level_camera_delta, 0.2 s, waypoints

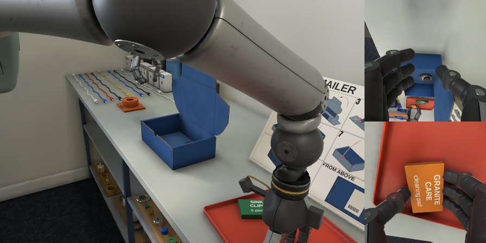R 179 444 413, 1 100 0, 68 0 74, 43, tips 0 -29 144, 23 32 146, 0 32 146, -23 31 146. L -128 284 1102, 15 94 -30, 89 0 46, 29, tips 0 24 145, 23 -23 146, 0 -23 147, -23 -23 146. Base. Camera 1265, 0 39 92, 100 0 0

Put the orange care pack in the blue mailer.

R498491499499500501485t500523493i500485496m500485496r500485496 L500500500500500500501t500500500i500500500m500500500r500500500 B500500500
